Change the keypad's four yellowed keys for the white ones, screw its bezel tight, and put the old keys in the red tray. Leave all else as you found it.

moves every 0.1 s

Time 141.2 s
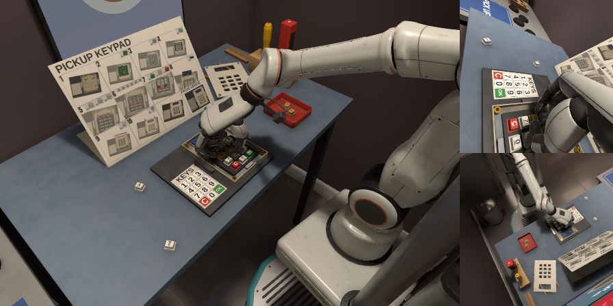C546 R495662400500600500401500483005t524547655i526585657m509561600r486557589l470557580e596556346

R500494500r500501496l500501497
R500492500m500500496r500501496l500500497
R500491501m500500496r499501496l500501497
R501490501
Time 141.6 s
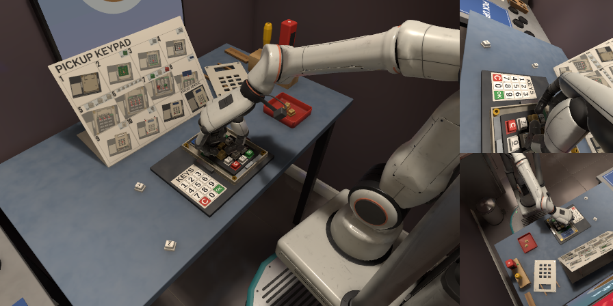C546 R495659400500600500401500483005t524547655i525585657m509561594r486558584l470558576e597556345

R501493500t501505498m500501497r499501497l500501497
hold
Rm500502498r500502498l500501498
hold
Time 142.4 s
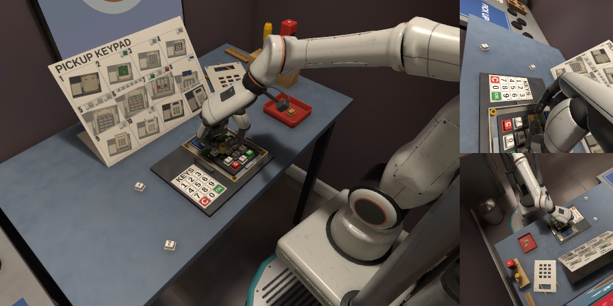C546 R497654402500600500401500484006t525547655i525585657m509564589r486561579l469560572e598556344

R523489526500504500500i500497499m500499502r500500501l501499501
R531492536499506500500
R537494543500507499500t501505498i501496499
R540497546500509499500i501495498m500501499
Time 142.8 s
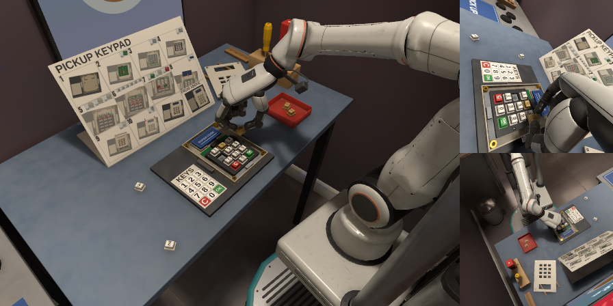C546 R510651418499600500400499493006t525548654i525586657m509563591r486561581l469559573e596557342

R541498547500510499500r499501499l500501499
R542500548500510498500t500505498
R541502547500510498500
R541504547501510498500
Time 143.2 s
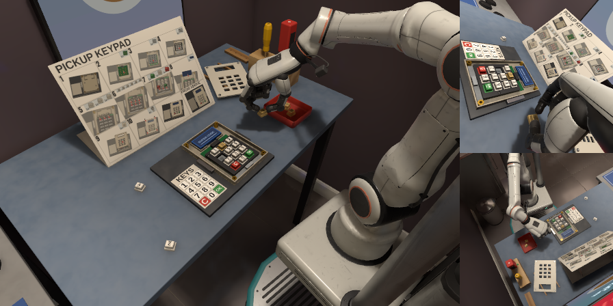C546 R527651439498600499400498509006t524548654i525586657m509564590r485561580l469560572e590556346

R541505547501509498500
R537506542501508498500
R532508536501506498500
R523512526501504498500
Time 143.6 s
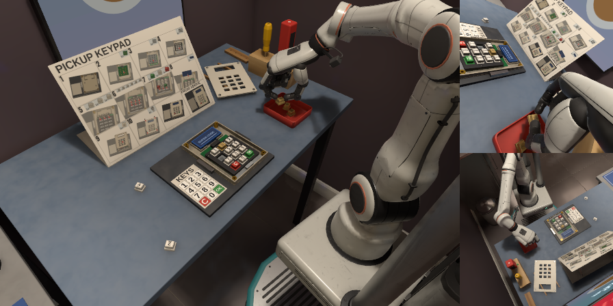C546 R542654456499600499402499519006t524548654i525586657m509564590r485561580l469560572e587555357

R515514517
R507509508
Rt501504498
Ri501496498l501499501
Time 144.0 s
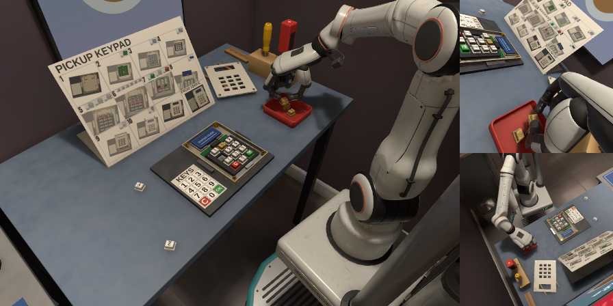C546 R545657459500600500402500520006t524548654i525586657m509564590r485561580l469560572e587556362

Rt500502499i500497499m500499503r500499502l501499502
R500501499m500499504r500498504l501498503
R498506500m500499505r500498504l501499504
R497511500r500499503l501499503
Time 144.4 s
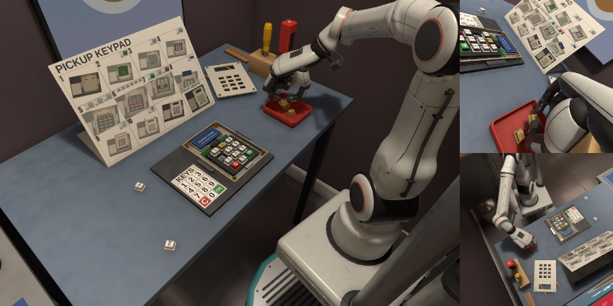C546 R544659459500600500402500520006t524547654i525586658m509563594r485559584l469558576e587556362

R496513500
R496513500
R498511500m500499502r500500501l501500501
R499509499i500498499m500500501
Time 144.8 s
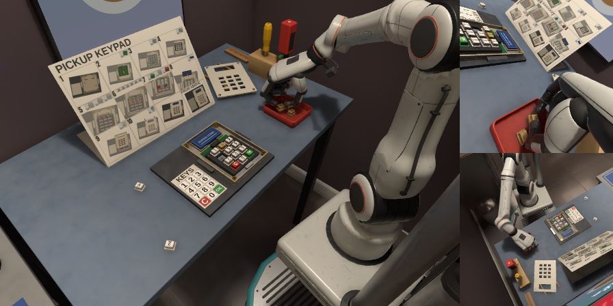C546 R543664459500600500402501520005t524547654i525586658m509562596r486559585l469557577e587556365

R500505499t500501500i500499500l501500500
Rt500499500i500501500m500501499r500500499l500500499
Rt500498500i500502500
Rt500497500i500503500
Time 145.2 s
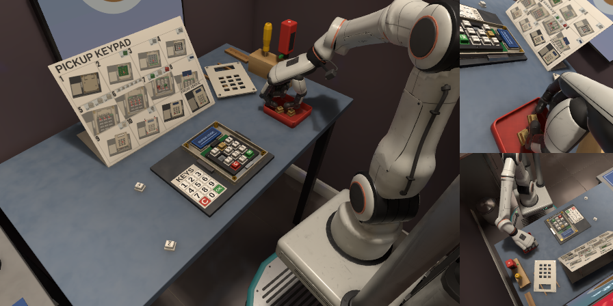C546 R543665459500600500402500520008t524546654i525587658m509563595r486559585l469557577e587556366

Rt500498500i500503499m500500503r500500503l500500502
Ri500501499m500499507r500501504l500500504
Rm500499507r500501505
Rm500499505r500500503
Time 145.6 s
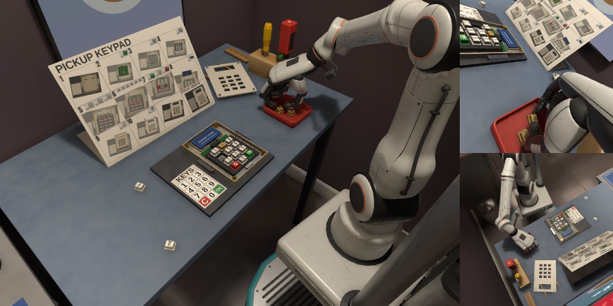C546 R543665459500600500402500520010t524545654i525589657m509562602r486560589l469557581e587556365

Rm500500503r500500503l501500502
Rm500500503r500499502l501500502
Rr500499502
Rl500499502
R501498500r500499501
R500491500r500499501l501499501
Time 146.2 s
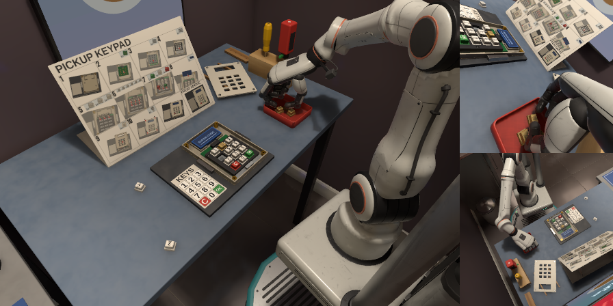C546 R543665459500600500402500520009t524545654i525589657m509562605r486558593l469556584e587556365

R498483498r500499501l501499501
R490479491500501500500
R479480483
R465485473500501501500
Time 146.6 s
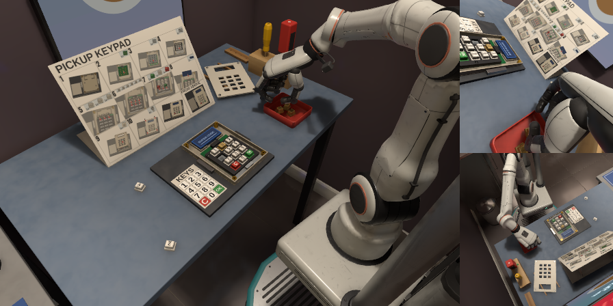C546 R536657454500600500402500521009t524545654i525589657m509562605r486557594l470555585e587555359

R455490465500501501500
R452493461500502501500
R451494461500502502500
R451495461500502503500
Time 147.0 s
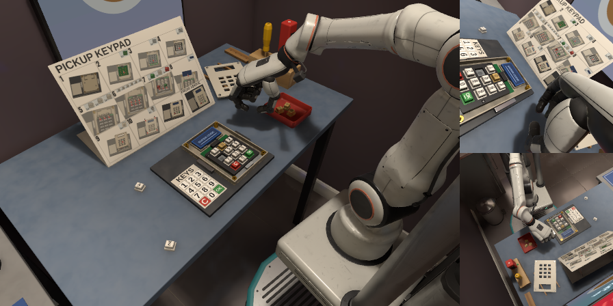C546 R515654438500600500403500524009t524545654i525589657m509562605r486557594l470555585e590556348

R450496461500502503500
R450497460500502503500
R450497461501502503500
R450498461501502503500
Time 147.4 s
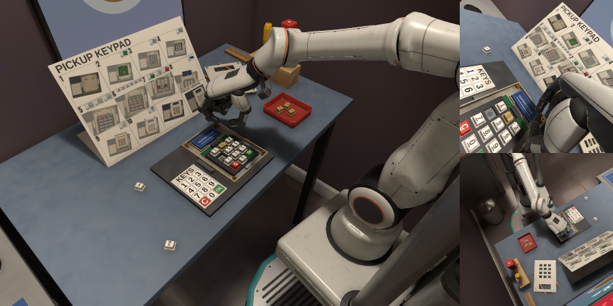C546 R494653420498600502404498527009t524545654i525589657m509562605r486557594l470555585e596556345

R451498461500502504500
R450499460500502504500
R450500460500502503500
R450500460500502503500
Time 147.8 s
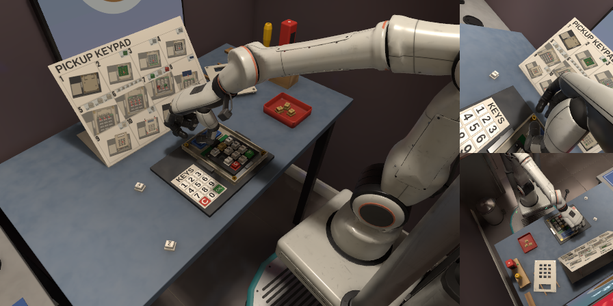C546 R472652403496600502405495530009t524545654i525589657m509562605r486557594l470555585e595556350

R450500461500502503500
R450501461500502503500
R452503462500501503500
R457505466500501503500
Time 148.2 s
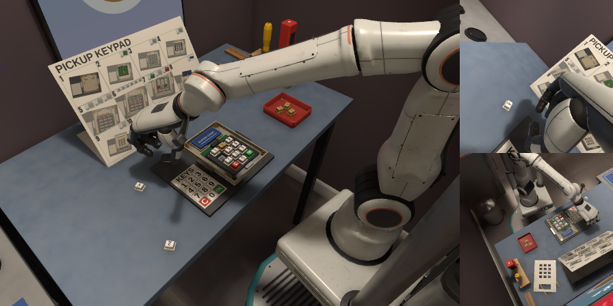C546 R451653387494600503406493533009t524545654i525589657m509562605r486557594l470555585e584555355

R465506473
R476508481
R487510489
R495507496
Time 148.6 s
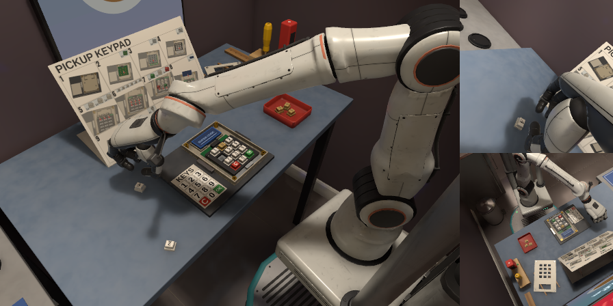C546 R442657379493600503406492533009t524545654i525589657m509562605r486557594l470555585e574556356

hold
hold
hold
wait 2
R502499501
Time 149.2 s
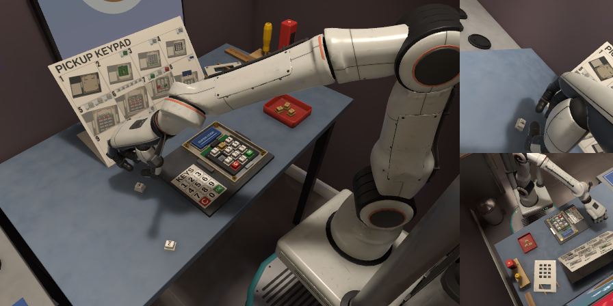C546 R441657379492600503406492533009t524545654i525589657m509562605r486557594l470555585e574556356

hold
hold
hold
R500505497
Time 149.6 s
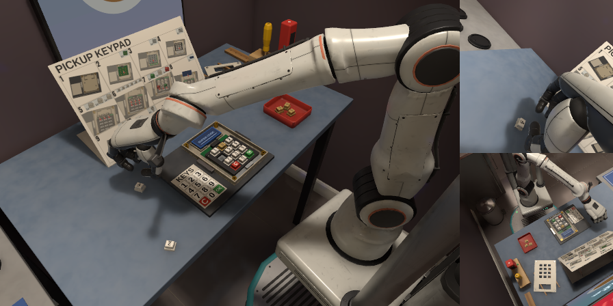C546 R442657379492600503406492533009t524545654i525589657m509562605r486557594l470555585e574556356

R500510494
R500513493
R499512494
R499511496
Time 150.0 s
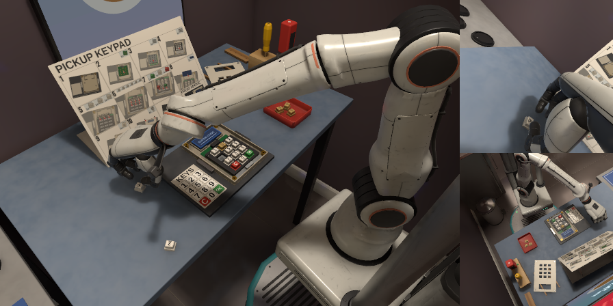C546 R441663376492600503406492533009t524545654i525589657m509562605r486557594l470555585e572557356

R500511499
R501509500
R501507501
R501505501
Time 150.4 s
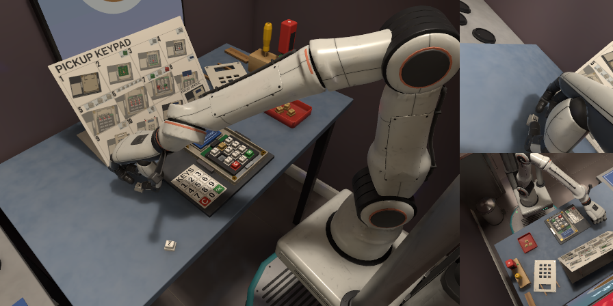C546 R441667376492600503406492533009t524545654i525589657m509562605r486557594l470555585e569557357

R501505500
R501503500
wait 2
Rt500502500i500497500
Rt500505500i500495500
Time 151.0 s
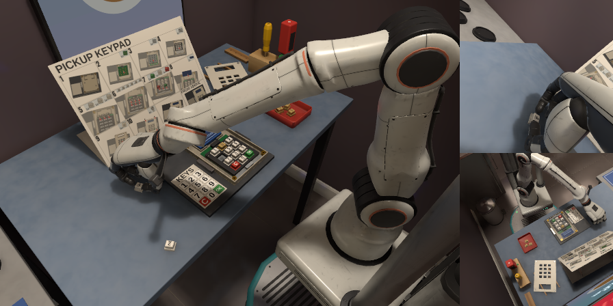C546 R441669376492600503406492533009t524545654i525588657m509562605r486557594l470555585e569557357

Ri500495500
Ri501495500
Rt500498500i500499499
Rt501501499i501497498m500500499r500500499l500500499
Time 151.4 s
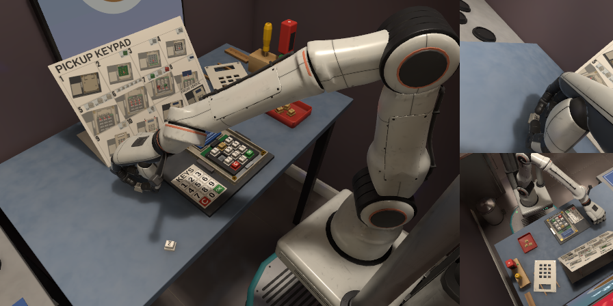C546 R441668376492600503406492533003t524548655i525584657m509562605r486557594l470555585e569557357

Rt501503498i501496497m500500496r500500496l501500496
Rt500503499i500497499m500499495
R501499500t500503499i500497499m500500495r500500496l501501496
R501496500t500504499m500500496r500501496l500501497
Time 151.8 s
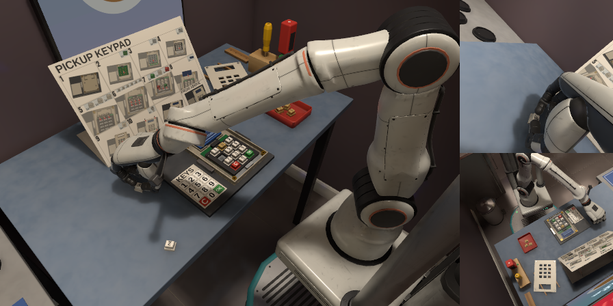C546 R441668376492600503406492533003t524548654i526583656m509561600r486557590l470556581e569557357

R501493500t501505499i501496499m500500496r500501496l500501497
R501492500t501506498i501495498m500500496r500501497l500501497
R502492500i501494498m500501496r500501497l500501497
R502488500t501507497i501493497m500501497r499501497
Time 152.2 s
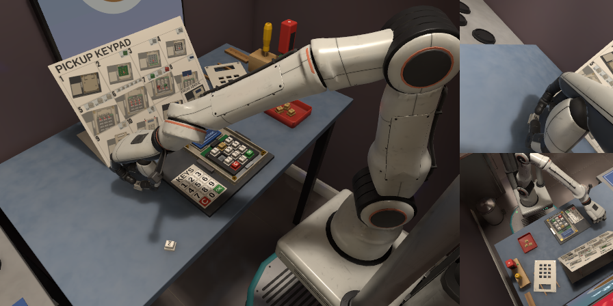C546 R441666376492600503406492533003t525549655i526583657m509562595r486558585l469557577e570557357

R501485500t501508497i501492497m500501497r499501497l500501498
R501490500m500501497r500501497l500501498
hold
Rt501509496m500501497r500502497l500501498
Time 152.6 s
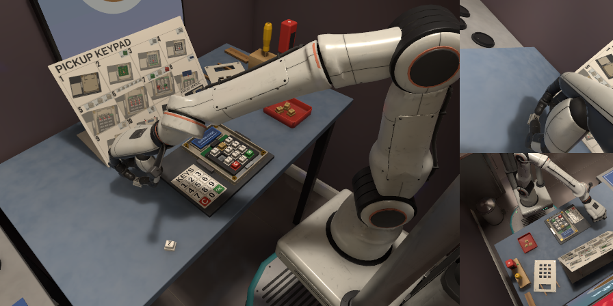C546 R441662376492600503406492533003t525548655i525583657m509563591r486559581l469558574e572557356

hold
R502498501
R505493502499499500500
R509488504499497500500
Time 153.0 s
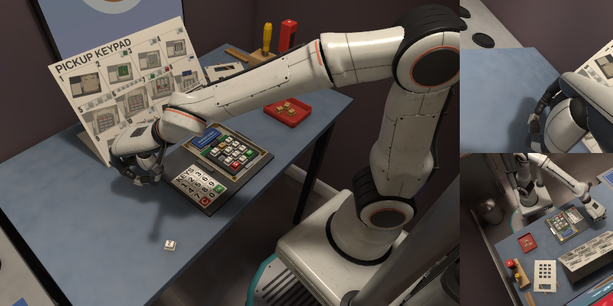C546 R442660377492600502406492532003t525549655i525583657m509564589r486561580l469559573e573557356

R514488507499493500500
R519491509498491499500
R521492510497490499500
R521492509497489498500
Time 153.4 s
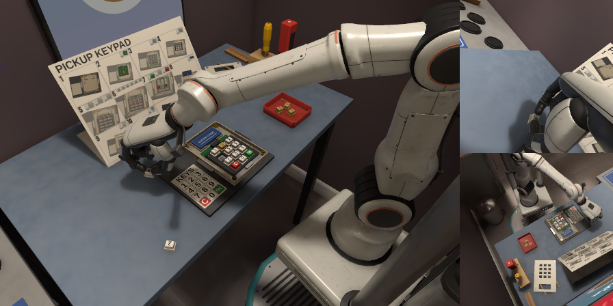C546 R450656380493600499402494519003t525549655i525583657m509564589r486561580l469559573e580556356

R520494509498488498500
R519495509498487498500
R519496509497487498500
R522496511496485497500
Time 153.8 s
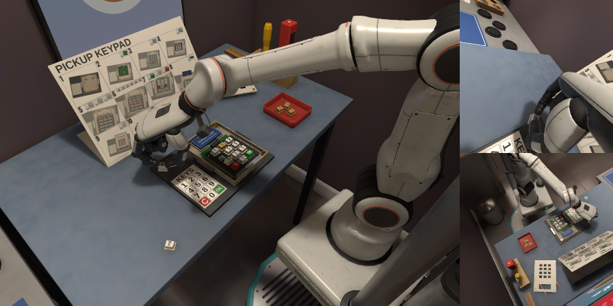C546 R458655384497600495400497500003t525549655i525583657m509564589r486561580l469559573e583555356

R526495513496481496500
R529495514496478496500
R534496515496474495500
R538497517496471493500
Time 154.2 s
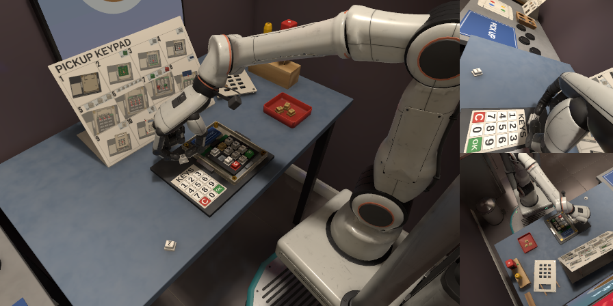C546 R472653390504600491406501465003t525549655i525583657m509564589r486561580l469559573e581556358

R541498519497470492500
R542500518497471492500
R540503517498475492500
R536506515499481492500
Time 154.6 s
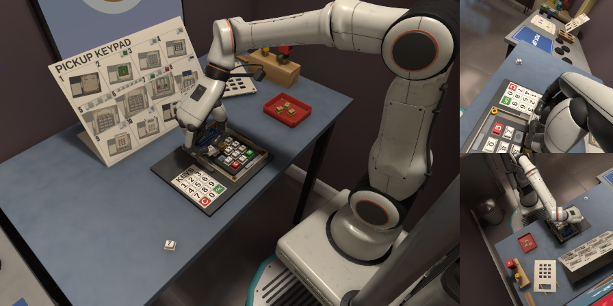C546 R489653397515599493427507432003t524549655i525583657m509564589r486561580l469559573e576557364

R526509510499488494500
R514512506499494496500
R507510503
R503504501500499497500
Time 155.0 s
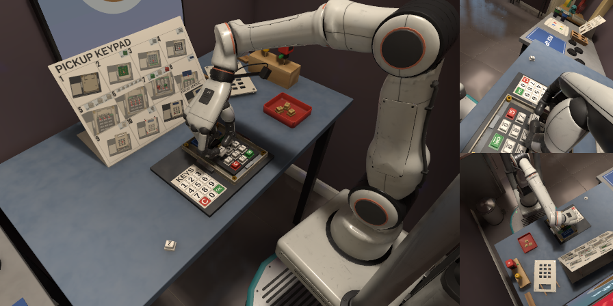C546 R495657400520598494434509426003t524549655i525583657m509564589r486561580l469559573e573557367

hold
hold
R502503500498500499500
R502506501497501499500
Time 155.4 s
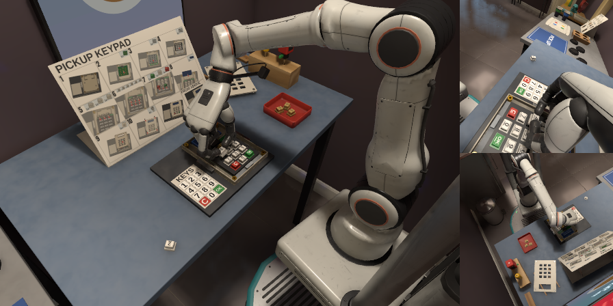C546 R495658400522597492434509425003t524549655i525583657m509564589r486561580l469559573e572558368

R501507501497501499500
R501506500
R500504499
R499502499
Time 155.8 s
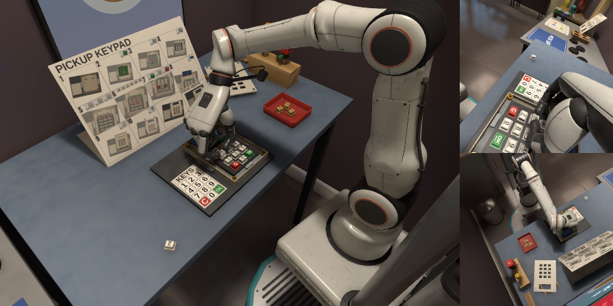C546 R495661400522597490434508426003t524549655i525583657m509564589r486561580l469559573e570558370

R498502500
R499502500501500501500
R501501500501500505500
R503500500501500510500
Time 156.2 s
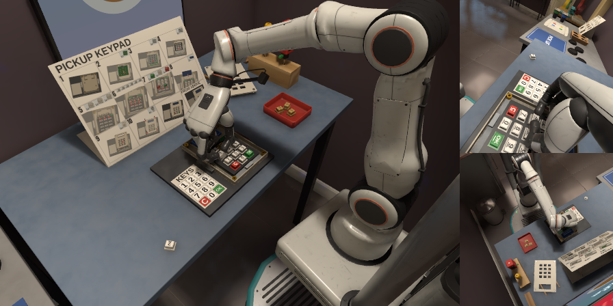C546 R494661400518598491433505426004t525548655i525583657m509564589r486561580l469559573e571558370

R504500500501500513500
R504500500501500514500
R504501501500500512500
R504501501500500509500
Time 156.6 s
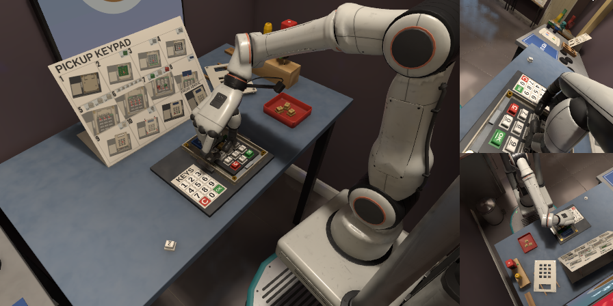C546 R494662400499600491434493426003t525549654i525583657m509564589r486561580l469559573e577557366

R503502500500500505500
hold
hold
Rt501506498i501493497
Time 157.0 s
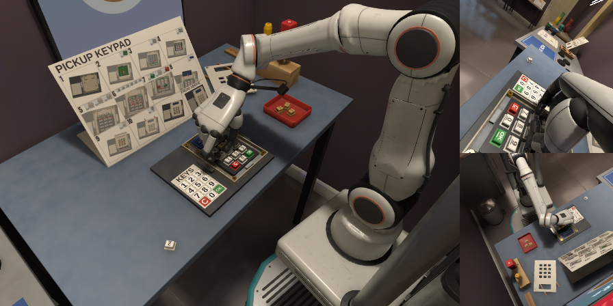C546 R495662400496600492434491426003t524549654i525584658m509564589r486561580l469559573e578556365

Rt500502499i500498499
Rt500499500i500501500
Rt500498500
Ri500502500
